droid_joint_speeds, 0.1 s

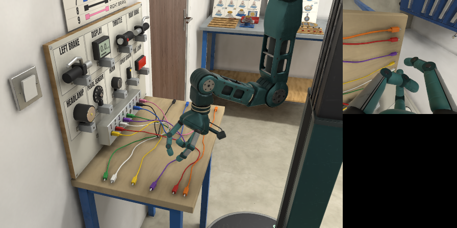R joints -38 -9 123 0 -111 -24, 317 233 928, 33 59 -74, 33 66 68, 29, tips 0 29 107, 17 10 153, -17 10 152. Torso joints 778. Base. Camera 116 970 1511, 25 -83 -50, -96 -29 0

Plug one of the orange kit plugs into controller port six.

[-0.15, 0.01, -0.23, -0.01, 0.15, -0.53, 0.80, 0.000, 0.000, 0.000, 0.000, 0.000, 0.000, 0.000, 0.000, 0.000, 0.000, 0.000, 0.000, 0.00]
